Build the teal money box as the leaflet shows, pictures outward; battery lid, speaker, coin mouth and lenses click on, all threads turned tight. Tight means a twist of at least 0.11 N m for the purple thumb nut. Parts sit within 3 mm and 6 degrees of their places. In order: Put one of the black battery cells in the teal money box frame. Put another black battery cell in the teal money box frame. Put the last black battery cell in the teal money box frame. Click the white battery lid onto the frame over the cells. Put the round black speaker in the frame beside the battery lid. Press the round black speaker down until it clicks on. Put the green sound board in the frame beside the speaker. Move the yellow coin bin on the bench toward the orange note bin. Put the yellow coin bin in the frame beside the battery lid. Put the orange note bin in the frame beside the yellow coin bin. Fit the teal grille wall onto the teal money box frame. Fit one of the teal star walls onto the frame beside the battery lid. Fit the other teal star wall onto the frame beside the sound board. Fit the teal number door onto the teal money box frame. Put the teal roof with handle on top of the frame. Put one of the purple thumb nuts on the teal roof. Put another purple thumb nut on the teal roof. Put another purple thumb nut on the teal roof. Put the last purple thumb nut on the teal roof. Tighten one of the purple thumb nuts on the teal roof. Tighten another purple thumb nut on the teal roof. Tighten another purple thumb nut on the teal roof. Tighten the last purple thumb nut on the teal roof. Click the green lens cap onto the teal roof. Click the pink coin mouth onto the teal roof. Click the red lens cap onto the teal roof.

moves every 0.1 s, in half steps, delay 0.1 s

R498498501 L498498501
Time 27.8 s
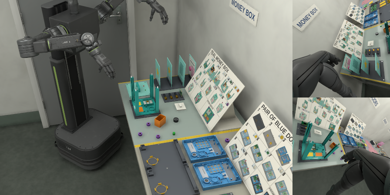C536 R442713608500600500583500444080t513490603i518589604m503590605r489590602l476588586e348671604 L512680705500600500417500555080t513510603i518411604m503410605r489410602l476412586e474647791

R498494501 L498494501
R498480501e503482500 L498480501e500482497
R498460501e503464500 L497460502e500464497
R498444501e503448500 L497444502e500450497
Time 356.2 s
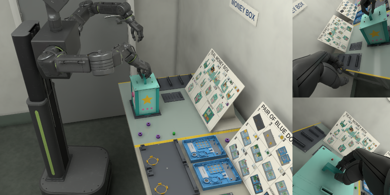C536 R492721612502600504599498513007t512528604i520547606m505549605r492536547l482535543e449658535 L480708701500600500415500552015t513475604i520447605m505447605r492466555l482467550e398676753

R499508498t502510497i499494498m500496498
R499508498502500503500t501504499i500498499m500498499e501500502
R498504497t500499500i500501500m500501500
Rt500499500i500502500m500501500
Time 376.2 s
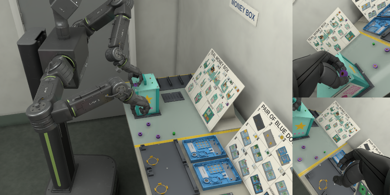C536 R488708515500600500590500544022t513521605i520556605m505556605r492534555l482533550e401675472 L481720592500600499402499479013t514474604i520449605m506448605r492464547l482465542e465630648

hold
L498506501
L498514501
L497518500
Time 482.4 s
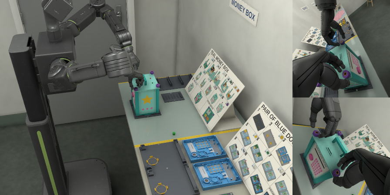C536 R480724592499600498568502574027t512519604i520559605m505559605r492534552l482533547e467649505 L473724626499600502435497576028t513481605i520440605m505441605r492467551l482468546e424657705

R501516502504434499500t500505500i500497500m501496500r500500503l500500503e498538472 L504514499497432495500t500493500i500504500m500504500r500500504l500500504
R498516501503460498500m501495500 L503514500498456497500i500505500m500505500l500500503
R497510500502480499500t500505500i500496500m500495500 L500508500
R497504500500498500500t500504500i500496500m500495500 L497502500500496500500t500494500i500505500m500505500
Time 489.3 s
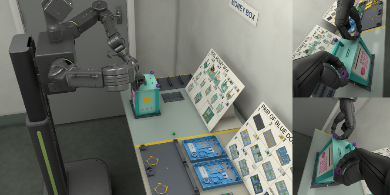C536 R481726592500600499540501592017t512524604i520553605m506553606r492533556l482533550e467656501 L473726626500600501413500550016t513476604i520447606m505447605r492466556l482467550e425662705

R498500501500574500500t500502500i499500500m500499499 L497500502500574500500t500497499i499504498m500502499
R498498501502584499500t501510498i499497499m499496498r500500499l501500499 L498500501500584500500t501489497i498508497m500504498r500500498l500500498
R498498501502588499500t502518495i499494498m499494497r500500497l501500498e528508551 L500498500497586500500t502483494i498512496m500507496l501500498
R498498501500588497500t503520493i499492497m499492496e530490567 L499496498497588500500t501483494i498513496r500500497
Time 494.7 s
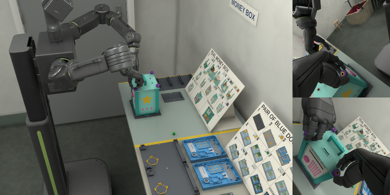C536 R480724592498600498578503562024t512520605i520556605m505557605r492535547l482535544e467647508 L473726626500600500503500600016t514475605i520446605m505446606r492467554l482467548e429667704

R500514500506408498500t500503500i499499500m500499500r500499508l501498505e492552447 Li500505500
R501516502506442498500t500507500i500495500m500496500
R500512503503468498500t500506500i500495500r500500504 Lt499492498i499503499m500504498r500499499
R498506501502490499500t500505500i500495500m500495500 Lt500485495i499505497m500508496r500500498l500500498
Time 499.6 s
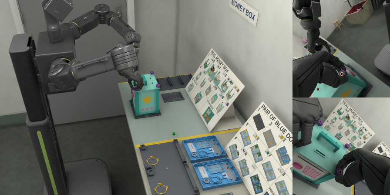C536 R481726592500600500600500508013t510526604i520550604m506553606r492533550l482533545e473646526 L473726626500600500503500600012t514471604i519448605m505445605r491464547l482465543e429667704

Rr500501498
Rr500501498
Rt506515495i499494498m498489495 Lt500485495i499506498m500509496
R498500497500498500500t503507498i500497499m499495498r500499500e497494500 Lt500493498i499503499m500504498
R497500500500494500500t500499500i500501500m501500500r500499501e495488503 Lt500501500i500499500m499500500
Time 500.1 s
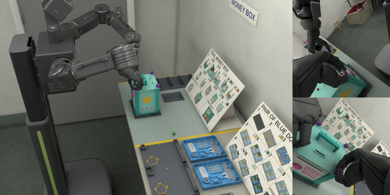C536 R481726592500600499600500508013t510526604i520550605m505553605r492534548l482534544e473646526 L473726626500600500503500600012t514472604i520449605m506445605r491464547l482465543e429667704

R498490497500484500500m501501500e489482488 Lt500501500i500499500m500499500
R498480497501468502500t500499500i500502500m501502500e483482465 Lt500501500i500498500m500498500
R498478497501444502500t501498500i500502500m500502500e479490434 Lt500502500i500498500m500498500
R498484497501418502500t500496500i500504500m500504500e473500416 Lt499500500m500501500r500501504l500501503
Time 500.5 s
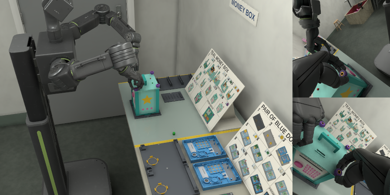C536 R481724592500600499597500524017t510524604i520552605m506555606r492533549l482534544e471643522 L473726626500600500503500600016t514474604i520446605m505443605r491464547l482465543e429667704

R498492497500398500500t501495500i500506500m500505499r500500502l500499502e475526401 Lt499493499i499503500m500505499r501502508l501502507
R498496497502390499500t502497500i500506500m499504499r500500504l500499504e477546397 Lt500487497i499506499m500507498r500501505l501501504
R499504498502400499500r500501504e483552417 Lt500489497i499505499r500499499l501500500
R497514500503420500500t502501500i500500501m499499500r500501505l500500504e492554442 Lt500491497i500503499r500500498
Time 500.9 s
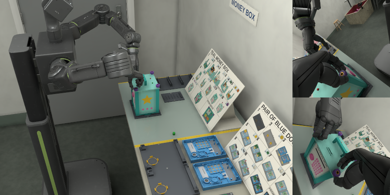C536 R480724592500600499568501573027t511520604i520558605m506560605r492533552l482533547e467648506 L473726626500600500503500600013t514472604i520448605m505445605r491466552l482467547e429667704

R498518501503446500500t501504501i500497501m500496501e498542470 Lt500489496i500503499r500500498
R498514501503468500500i500496500m500496500r500500502 Lt500488496i499504499m500506498r500500498l500500498
R497506500502488499500i500494500m500495500 Lt500487496
R497502500502504499500t500505500i500494500m500494500 Lt501485495i499506498m499508497r500499498
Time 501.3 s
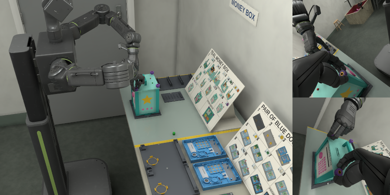C536 R480726592500600500548501588020t512523605i520555605m505556605r492534556l482533550e467653502 L473726626500600500503500600013t514472604i519448605m506445605r492465549l482466545e429667704

R497500500500526500500t500505500i500495500 Lt501484494i499507498m499509497r500499498l500499499
R497500500500548500500t500501500i500494500m500495500 Lt501483494l500499499
R497500500500564500500i500494499m500500499
R498500501500574500500t501507498i499496499m499495498 Lt501482493i499507498m500509496r500499499l500499499
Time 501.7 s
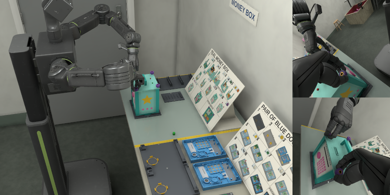C536 R480726592499600499566501575015t512524605i521549606m506554606r492534556l482533550e468655504 L473726626500600500503500600012t514471604i520448605m505445605r492465548l482465543e429667704

R500500500500576500500t502516495i498495497m499491496r500500498l501500498e527500552
R500500500499576498500t503522493i498493497m499487495
R499500498499576498500t503517495i499494498m500489496r500500497e524476576
R499498498499576498500t503514496i499496499m500490497l501500498e516452589
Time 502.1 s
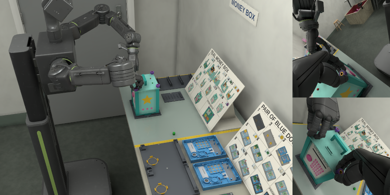C536 R480727593499600499591501540011t511527604i520547605m505554606r492534554l482533548e473655514 L473726626500600500503500600011t514471604i520448605m505445605r492464547l481465543e429667704

R500498497500566497500m499489496r500500498e506444586
R500500497500548497500t505516495i498496499m499488495r500500498l500500498e501454568
R499500496499530498500t506518494i499496498m498486494r500500498l500500498
Rt506519493i499496498m499485493r500500498 Lt500484494i499508497m500511496
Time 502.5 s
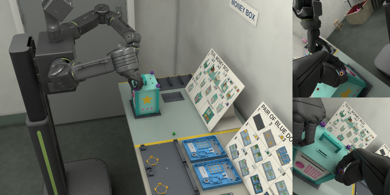C536 R480726593500600500599500511009t513528604i519545605m506554606r492534551l482533546e474647525 L473726626500600500503500600011t514470604i520448605m505444605r492464547l481465543e429667704

Rr500500498l500500498
Rt502518493i499496499m499483493r500500498l500501498
Rm498484493r500501498
hold
R500500493501500502500t501512496i499498499m498490496 Lt500490496i499505498m500508497
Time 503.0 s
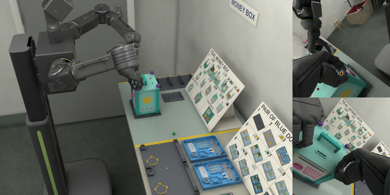C536 R480726593500600499600500508008t513529604i519545604m507554606r492534548l482534543e474646527 L473726626500600500503500600011t514470604i520448605m505444605r492464547l481465543e429667704

R500500493501498502500t500503499i500500499m500497499r500499501e495492493 Lt500498500i500501500m500502500
R500496490501490502500t500499500i500501500m500501500r500499501e490482485 Lt500501500i500499500m500499500
R499486488500476500500t500499500i500502500m500501500 Lt500502500i500499500m500499500
R499478488500456500500t500499500i500502500m500502500 Lt500502500i500498500m500498500
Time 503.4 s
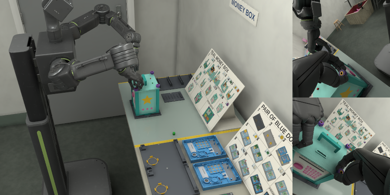C536 R480726592500600499599500513012t514526605i520547605m507556607r492533549l482534543e472644525 L473726626500600500503500600015t514472604i521446605m505442606r492464547l481465543e429667704

R499480491501430502500t500498500i500502500m500502500 Lt500503500i500498500m500498500
R500486493501406502500t499494499i500507499m500506499r500500501l500499501 Lt499498500i499500500m500501499r500503509l501503507
R498494494501392502500t499493500i500511500m499504499r500500503l500499503e472532397 Lt499500500m500502499
R498498497502392499500i499512500m498502499e476544407 Lt500492498i499505499m500506498r500502506l501502505
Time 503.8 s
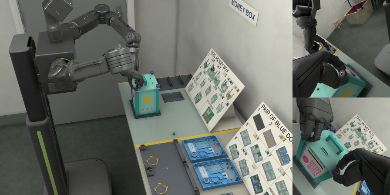C536 R480724591499600499583502555023t513522604i520555604m507560606r492533550l482533544e468645511 L473726626500600500503500600017t513474604i520445605m505442605r492467553l482467548e429667704

R497508500503408498500i500506501l500500505e485552430 Lt501485495i499508498m500508498r500499499l500499499
R497516502504430499500t499506500i500497501m499495500r499500504l500500505e494550453 Lt501481493i499509497m500509497r500500497l501500498
R498516501504456499500i500496500e498536477 Li499507498l501500498
R498510501t500506500i500495500m500495500e500520490 Lr500500498l500500498
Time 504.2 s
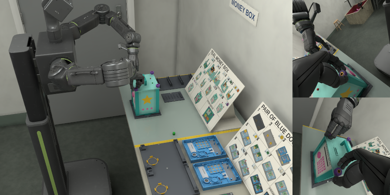C536 R480726592500600499551501586022t512523605i520558606m506557606r492533554l482533550e467653502 L473726626500600500503500600012t514471604i520448604m506445604r492466552l483467547e429667704

R497504500502496499500t500505500i500494500m500494500e502510496 Lm499508497r500500498l500500498
R497500500500514500500t500504500i500495500m500494500 Lr500500498
R497500500500536500500t500499500i500494500m500499500 Lr500500498l500499498
R497500500500556500500i500494500
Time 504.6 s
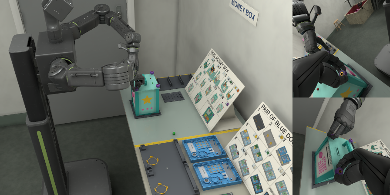C536 R480726592500600499555501583016t512525605i520553606m506554606r491533555l482533551e467654502 L473726626500600500503500600012t514471604i520448605m505445604r492467550l482467545e429667704

R500500500500570500500t501507498i499497499m499495498l500500499
R500500500500574500500t502515495i499494497m499491496r500501498l501500498e525504546 Lr500499498l500499499
R499500498499576498500t502521493i498491496m499487495r500500497
R499498498500576497500l501500498e525488568
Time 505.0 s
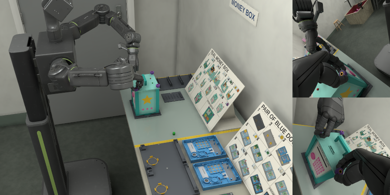C536 R480727592499600499584501555013t512527604i520551605m505554605r491534554l482533549e471656508 L473726626500600500503500600012t513471604i520448605m505445604r492466548l482465543e429667704

R499498498500576497500r500500498l501500498e520462584
R500498497499572498500r500500498e511446590 Lt501484494r499499499
R500498497499558498500t505519493i498494498r500500498l500500498e505448577
R501498494499540498500e501462553
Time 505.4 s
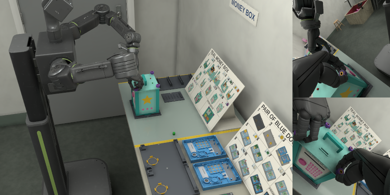C536 R480726592500600500598500517011t508528604i520548604m506555606r492533551l482533547e474649522 L473726626500600500503500600011t513470603i520448605m505444605r491465547l482465543e429667704

R501498494500522500500t508519493i499496498m499486494r500500498l500500498
hold
Rt509519493r500501498l500501498 Lt500486494i499508497m500510496r500499500
hold
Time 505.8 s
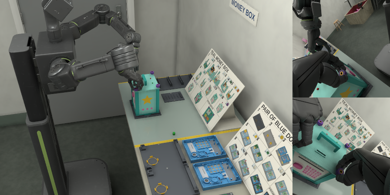C536 R480726592500600500600500508011t509528604i521548604m505555606r492534549l482534545e474647526 L473726626500600500503500600011t513470603i520448605m505444605r491464547l482465543e429667704

hold
R501500494t506512496i499497499m500491496e496492501 L500500497502498499500t500490497i499505499m500506498
R500500493t501503500i500499500m500498500e494486502 L500498497502492499500t500498500i500501500m500501500
Rt500499500i500501500m500501500r500499501l500500501 L499488498500480500500t500501500i500499500m500499500
R500498493t500499500i500502500m500502500 L499478498500462500500t500501500i500499500m500498500e481468508
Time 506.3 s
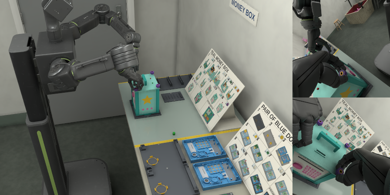C536 R480726592500600500600500508012t508527604i521549604m506555606r492534549l482534544e473645526 L473726626500600500501500600013t513471604i520447605m505443605r491464547l482465543e428666704

Rt501498500i499502500m500502500 L499480498500434500500t500502500i500498500m500498500e472450509
Rt505501500i499499501m500498499r500500506l501499505 L499486498502410499500t500503500i499498500m500499500
Rt504506499i498498500m500495498 L493494497500396500500t500505500i500497500m500497500r500501501l500500501e476434497
R498500497t503514496i498494498m500492497r500501503l501499503 L492496496498394501500t500506500i500496500m500499500r500501503e486462498
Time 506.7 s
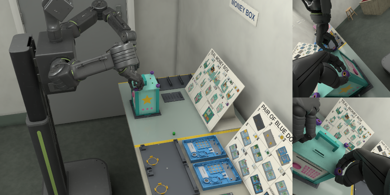C536 R481726592500600500600500508016t510525604i521552606m505556606r492533552l482533547e473645526 L473724627500600502463498593018t513473604i520445605m505441605r491464547l482465543e424656705

Rt502520493i498491496m499491496r500501498l500500498 L497504495497408500500t500506500i500497500l500502504e500494497
Rt502520493i498489496m499492497l500500498 L502512496496428498500t500499501i500503500m500502500r500501507l501502506
Rt502518494l501500498 L503514498498452497500m500504500r500501506
Rr500500498l501501498 L502510499m500504500
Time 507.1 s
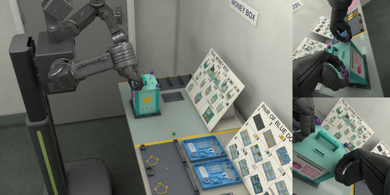C536 R480726592500600500600500508012t510527604i521552605m505552604r492534552l482533547e473645526 L473725626499600501423499564023t513478604i520443605m505441605r492466552l482467548e424657705

Rr500500498 L500506500500492500500t500495500i500499500m500504500
Rt502518493r500500498l500500498 L500502500500508500500t499495500m500504500
L499502498500532500500i499498500m500504500
Rt501518493r500500498l500500498 L499500498500554500500t500495500m500499500
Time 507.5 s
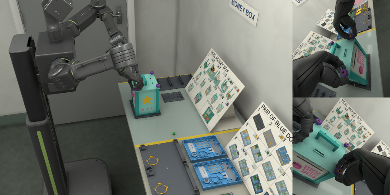C536 R480726592500600500600500508012t510527604i521551605m505552604r492534550l483534545e473645526 L473726626500600500421500561016t513473605i521442605m505445605r492466555l482467550e424657705

L499500498500568500500t500497499i499502500m500501500
L500498497499572498500t501490497i499506499m500505498r500500498l500500499
L500498497499574498500t501484493i499510497m500510496l500500498
Rt501518494r500501499l500501499 L499498496499576498500t500485494r500500497
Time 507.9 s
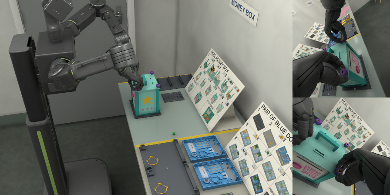C536 R480726592500600500600500508012t509527604i521551605m505552605r492534548l482534543e473645526 L473726627500600501448499585014t514471605i520443606m505445605r492466555l482467549e424657705

L498498494500578500500t499489496i500507498m500506498l501500498
L498498494500576500500t498489496m500504499r500500498l501499498
L495496493497562500500t498488495i499508498r500500498
Rr499501500 L494496495497544500500t497486494i499509498m501504498r500500498l500500498e519520489
